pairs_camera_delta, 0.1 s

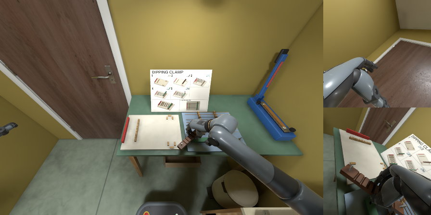R 177 154 642, 1 69 73, -65 -55 53, 23, tips 16 28 123, 25 67 125, 6 68 124, -13 42 57. L -483 41 312, 10 -79 61, 97 22 12, 96, tips 17 13 122, 29 -106 123, 6 -107 125, -18 -107 121. Base. Head 0 46. Camera 649, 0 -69 -73

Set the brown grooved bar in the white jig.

R: position x=-21 y=-8 z=+8 rotation rx=-0.1 ry=-5.9 rz=-6.2 grip=-15 thumb thumb_x=+2 thumb_y=+16 thumb_z=-5 index index_x=-1 index_y=-12 index_z=-3 middle middle_x=+0 middle_y=-5 middle_z=-2 ring ring_x=+0 ring_y=-1 ring_z=+1 | L: position x=+0 y=-1 z=-1 rotation rx=+0.1 ry=+0.0 rz=+0.1 thumb thumb_x=+0 thumb_y=+0 thumb_z=+0 index index_x=+0 index_y=+0 index_z=+0 middle middle_x=+0 middle_y=+0 middle_z=+0 ring ring_x=+0 ring_y=+0 ring_z=+0 | base forward=+0 left=+0 turn_left=+0.0
